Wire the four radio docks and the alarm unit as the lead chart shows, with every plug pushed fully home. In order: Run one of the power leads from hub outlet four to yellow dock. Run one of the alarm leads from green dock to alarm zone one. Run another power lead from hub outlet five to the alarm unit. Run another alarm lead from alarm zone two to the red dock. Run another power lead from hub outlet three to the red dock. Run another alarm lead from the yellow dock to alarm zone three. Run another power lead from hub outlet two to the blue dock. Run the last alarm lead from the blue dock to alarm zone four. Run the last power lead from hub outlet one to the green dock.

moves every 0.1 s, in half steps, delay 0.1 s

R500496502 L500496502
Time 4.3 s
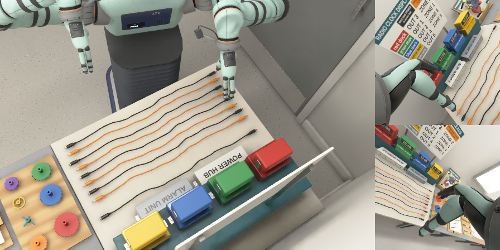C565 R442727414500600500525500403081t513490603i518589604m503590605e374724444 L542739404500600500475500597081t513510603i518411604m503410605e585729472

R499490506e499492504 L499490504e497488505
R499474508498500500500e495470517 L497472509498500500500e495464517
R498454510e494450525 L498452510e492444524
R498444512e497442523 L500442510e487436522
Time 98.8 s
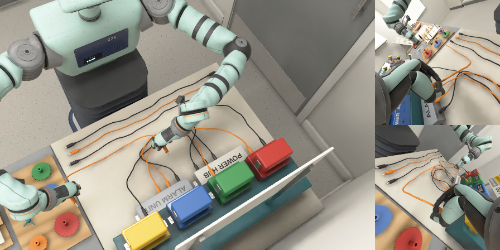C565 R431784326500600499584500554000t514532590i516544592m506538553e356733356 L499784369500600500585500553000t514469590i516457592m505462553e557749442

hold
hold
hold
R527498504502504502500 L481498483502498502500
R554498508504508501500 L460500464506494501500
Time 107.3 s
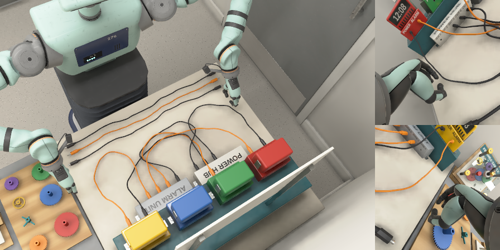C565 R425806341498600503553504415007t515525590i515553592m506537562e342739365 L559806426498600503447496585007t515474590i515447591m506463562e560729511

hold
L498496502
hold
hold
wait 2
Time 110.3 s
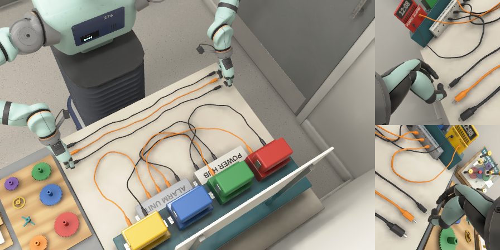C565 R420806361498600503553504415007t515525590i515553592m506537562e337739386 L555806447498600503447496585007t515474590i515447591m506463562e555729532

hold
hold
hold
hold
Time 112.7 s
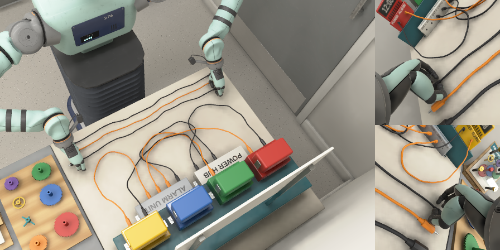C565 R427818364498600503551504414007t515525590i515553592m506537562e344752380 L548819443498600503449496586007t515475590i515447591m506463562e560739524

hold
hold
Rt500504500i500495500 Lt500495500i501505500
hold
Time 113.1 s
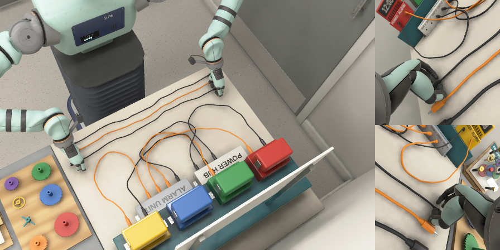C565 R427818364498600503551504414007t515525590i515553592m506537562e344752380 L548819443498600503449496586007t515475590i515447591m506463562e560739524

Ri501495500 Li501505500
Rt500502500i501495500 Lt500498500i500505500
Rt500502500i501495500 Lt500498500i500505500
Rt500503500i500495499 Lt500497500i500503500
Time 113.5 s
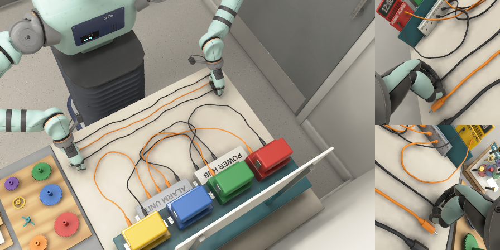C565 R427818364498600503550504414000t515529590i516546592m506537562e344752380 L548819443498600503449496586000t515470591i515453592m506463562e560739524

Rt500499500i500499500 Lt501497497i501504497
Rt501509495i502491494m500500499 Lt502488492i503511491m500500497
Rt502517489i504484488m500500497 Lt503480486i505519485
Rt503522485i505481483 Lt503480487i505519485
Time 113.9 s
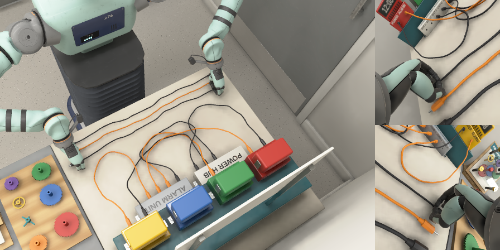C565 R427818364498600503550504414000t515531590i516543591m506537561e344752380 L548819443498600503449496586000t515468589i516455590m506463560e560739524

R509484507500496500500t503520487i505481485m500500497 L493478495500506500500i504519486m500500497
R524462512500490500500t503521487i505481484m500500497 L485452484500516500500
R539444516500478498500t503521486 L482436478498528500500m500500497
R547436519500464498500i505480483m500500497 L486432476498540500500t503480487i504519485m500500497
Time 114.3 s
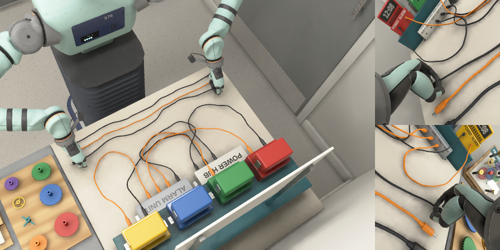C565 R432812366498600503558504418000t515532590i516543592m506537557e347750378 L545811440498600503459496591000t515468589i516456591m506463557e559736525

R546436519500456498500 L490434477500548500500
R541442516500452498500 L493440479498550500500
R539446514500452498500t503521485i505480482m500500498 L495442481498550500500t503480486m500500498
R536448513500452498500 L495444483498552500500
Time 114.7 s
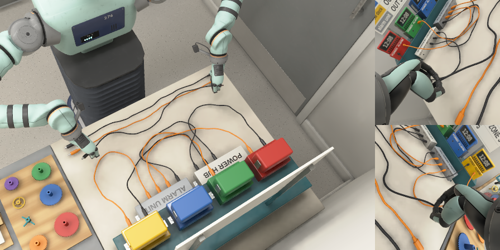C565 R441801369498600502580503440000t515532590i516543592m506537555e350745377 L544799435499600503490497599000t515467590i516456591m506463555e558731526

R536448513500452498500 L495446481498552500500
R536450513500452498500m500501499 L493450481498550500500
R536454513500452498500 L493458481498550500500
R537460514502452498500 L493468479498552500500i505520484m500499499
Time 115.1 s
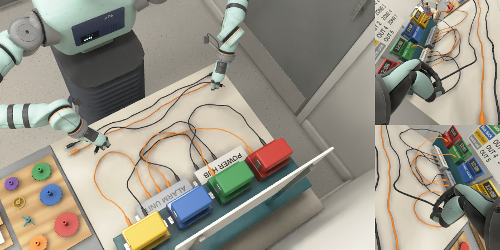C565 R449790371498600501596502472000t515532590i516543592m506537553e355743374 L543788431500600502528498596000t515467590i516456591m506463553e559730523

R539470516502452500500 L490478477498552502500
R541478516500452498500 L490486477498550500500
R543486516500454498500 L491492479498546500500e511514454
R541492516500454498500 L489496481500542500500
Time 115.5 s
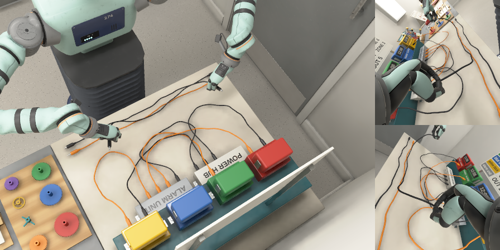C565 R459784374499600500600501509000t514532590i516543592m506538553e365745370 L541784426500600500563500578000t515468590i516456592m506462552e561734513

R537496516500456498500 L490498485500536500500
R535498515500462498500 L492496487498530500500
R530498511500468498500 L494496491498524500500
R524496510500472498500 L495498493500518498500
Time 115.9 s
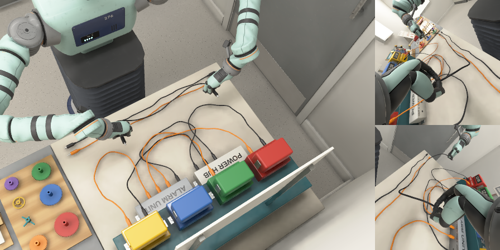C565 R467784377499600500592501539000t514532590i516543592m506538553e376749368 L540784422499600499581501559000t515468590i516456592m506462552e563736506

R518496509498478498500 L495498497500510498500
R513498506498484498500 L496496501500504500500
R507498505500492500500
R501496504500498500500
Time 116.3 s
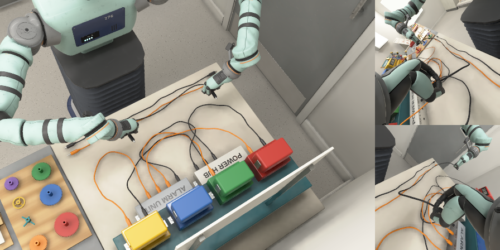C565 R472784378500600500585500553000t514532590i516543592m506538553e381750367 L539784421500600500585500553000t515468590i516456592m506462552e563737504

R498496502
hold
hold
hold
hold
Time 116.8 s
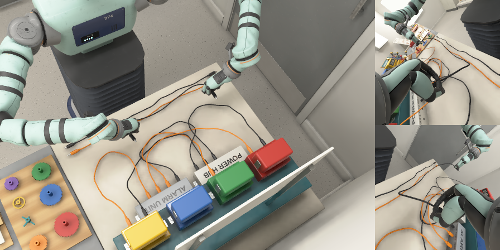C565 R472784378500600500585500553000t514532590i516543592m506538553e381750367 L539784421500600500585500553000t515468590i516456592m506462552e563737504

hold
B501500500
B509502500
R498498500 B523504500
B536505500
B541506500
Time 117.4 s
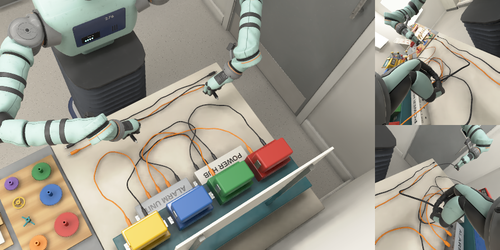C565 R475783375500600499585500553000t514532590i516543592m506538553e388750360 L543783417500600499585500553000t515468590i516456592m506462552e569737497

B539506500
B530504500
B516502500
hold
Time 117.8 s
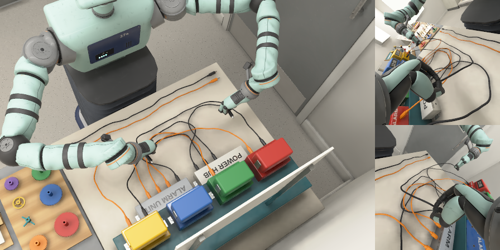C565 R487785360499600500585500553000t514532590i516543592m506538553e395750350 L555785403499600500585500553000t515467590i516456592m506462552e577737488

hold
hold
hold
hold
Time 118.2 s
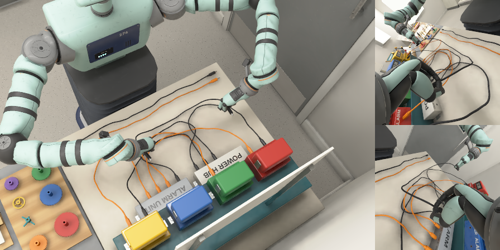C565 R485784362500600499585500553000t514532590i516543592m506538553e395750350 L553784405500600499585500553000t515468590i516456592m506462552e577737487

hold
hold
hold
hold
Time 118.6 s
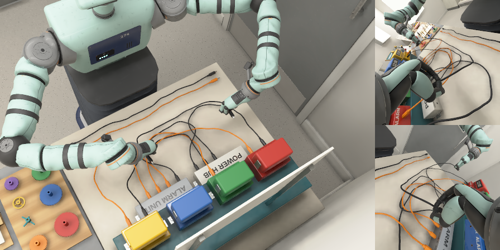C565 R486784362500600500585500553000t514532590i516543592m506538553e395750350 L554784404500600499585500553000t515468590i516456592m506462552e577737487

hold
hold
hold
hold
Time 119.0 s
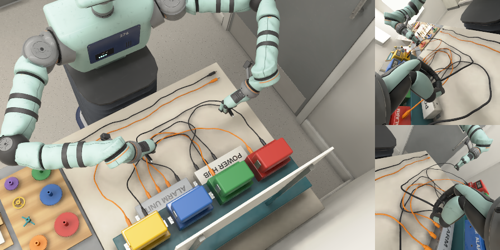C565 R486784361500600500585500553000t514532590i516543592m506538553e395750350 L554784404500600500585500553000t515468590i516456592m506462552e577737487

hold
hold
R502498500 L496496499
R525498494502504502500 L483498480501496508500
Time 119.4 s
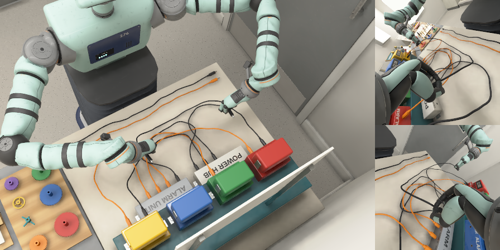C565 R486784361500600500585500553000t514532590i516543592m506538553e396750350 L553784404500600500585500553000t514468590i516456592m506462552e577737487

R551500488507508503500 L469504460501490516500
R572502483509510505500 L461516445501486520500
R583504477509512505500 L460530441501486522500
R576508470507510503500 L474554453501490516500
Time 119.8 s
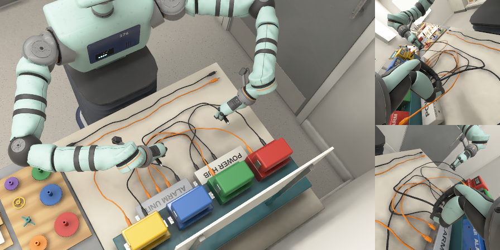C565 R498785358497600505588500548000t514532590i516543592m506538553e411751351 L546787395488599501580509560000t514467590i516456592m506462552e577743477

R563510462504508501500 L491574469499494508500
R548510458 L501578482e496544474
R534510458 L506574487
R521508466 L506562487
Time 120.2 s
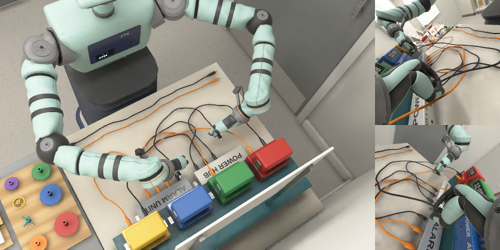C565 R512788348495599509590500544000t514532590i516543592m506538553e425752354 L545805388481598501577514563000t514467590i516456592m506462552e576752472

R514506474 L506550485
R509504480 L507534483
R508500487 L509520482
R505496491 L510508484
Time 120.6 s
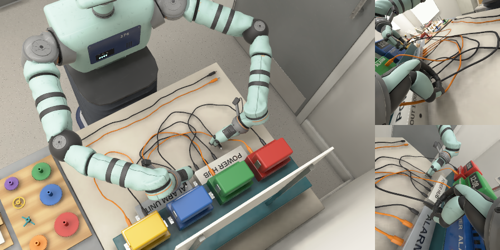C565 R515790343496599509590500544000t514532590i516543592m506538553e431752356 L547813384482598501577514563000t514467590i516456592m506462552e574758467

R503496493 L506500489
R501496494 L505496491
R501496494 L503496493
R501496496 L501496494
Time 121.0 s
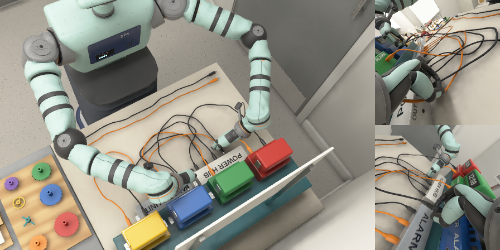C565 R516789342496600509590500544000t514532590i516543592m506538553e433752357 L549814382482598500577514563000t514467590i516456592m506462552e574759465

R499496496 L501496494
R499496496 L503498493
L503498493
L501496496
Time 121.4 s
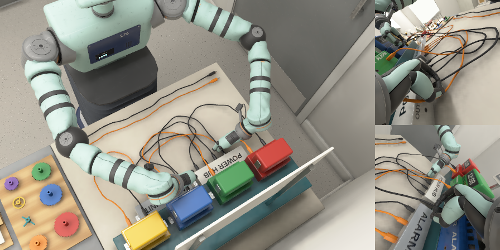C565 R517789341496600508590500544000t515532590i516543592m506538553e434752357 L550814380482598500577514563000t514468590i516456592m506462552e573760463

hold
hold
hold
R499496496496500499500 L501496496495500497500
R503494491491500497500 L503494491493498493500
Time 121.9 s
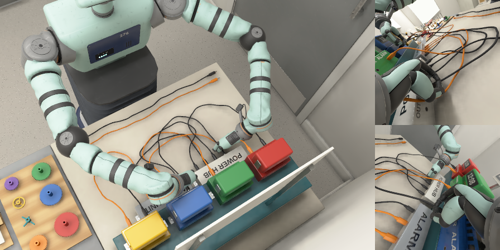C565 R517789341496600508590500544000t515532590i516543592m506538553e434752357 L550814380482598500577514563000t514468590i516456592m506462552e573760464

R504494487491500495500 L506492489491498493500t504479485i505520483
R506494485491500495500 L508492487491498493500
R507496483493502495500 L510494484493498495500
R509498482495502497500 L512496484495498497500
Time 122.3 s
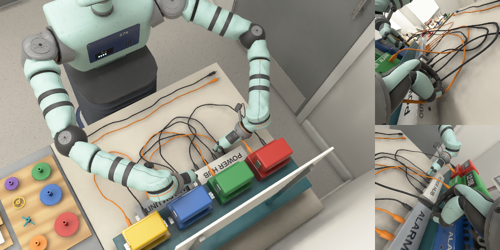C565 R518788339499600501590500544000t515532590i516543592m506538553e434752357 L551813379487599493577514562000t515468590i516456592m506462552e573760464

hold
hold
R501498492500500500500 L503498495
R497498496 L500498500
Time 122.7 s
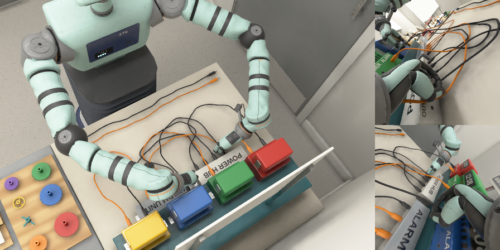C565 R518789339500600499590500544000t516532590i516543592m506538553e434752357 L551814378488599492577514563000t516468590i516456592m506462552e573760464

L500496500
R498496498
L500494500
hold
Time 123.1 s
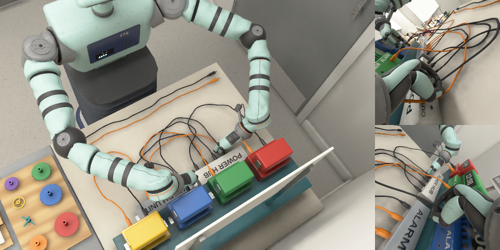C565 R518789339500600500590500544000t516532590i516543592m506538553e432752357 L551814378488599492577514563000t515468590i516456592m506462552e574760465

hold
Rt502520487i504481484 Lt502481487i504518485m500500501
R498496500t500511494i502491492m500499504 L498496500t501490494i502509493m500501504
Rt499499499i499505498m500500505 Lt500502499i500496498m500502507
Rt499494501i499510499m500498507 Lt500507501i499491500m500501506
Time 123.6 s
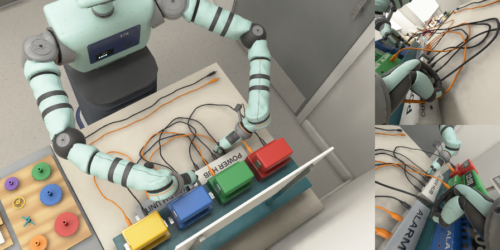C565 R518789339500600500590500544000t516531590i516545592m506537556e432752356 L551814378488599492577514563000t515468590i516455592m506463556e574760466

R498496502t499493501i499510500 Lt499507501i499491500m499500505
R495494507 L496492503t499506501m499499504
R485476519500502500500t500498500i500502500m499501502 L492468513t499502500i499498500m500500503e505476507
R473460535500504500500i500499500 L488442524500496500500
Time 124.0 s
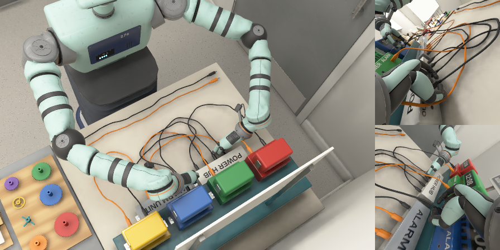C565 R517787340500600500590500543007t515525591i515554592m505536561e430751355 L551811379488599492576514563008t515475591i515446592m505463562e574757467

R455466562500510500500e435480476 L472426541502488500500t500499500i500501500
R439484589500516500500 L462422557504480499500
R426494595502520500500 L472432565506470499500
R420500583504526499500 L488452569506462499500
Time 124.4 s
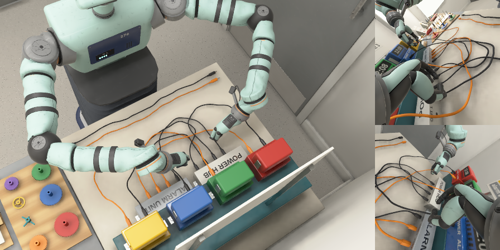C565 R506783357500600498595500533007t515525591i515553592m505536562e412746350 L546796390491599492566512574007t514474591i515447592m505464563e577744481

R414510546504536501500 L510476565506456501500
R410518506503544504500 L525494559506454501500
R411522486503550504500 L531504558506452501500
R412524479502550502500 L531504556508452499500
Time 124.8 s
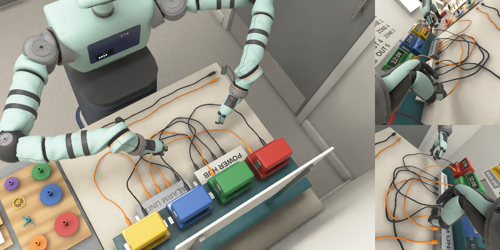C565 R485787361499600500600501496007t515525591i515553592m505536562e391743351 L552794405493600494532508595006t515474591i515447592m505464563e576735498

R410524480502550502500 L531502556508454499500
R410522480502550502500 L531504558508454499500
R412520479501550504500 L531504558508452499500
R414522479501550504500 L533504558506452499500
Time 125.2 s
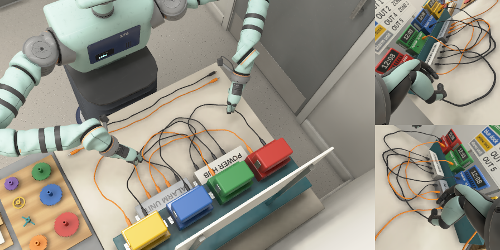C565 R465793356499600501591502459007t515525591i515553592m505536562e373740356 L559796418496600497496503600006t515474591i515447592m505464563e571729510

R416524479500550502500 L535508553506454497500
R420526478500550502500 L534514547508454497500
R429530475500546502500 L532520537506458499500
R443532472500540502500 L529526528506464499500
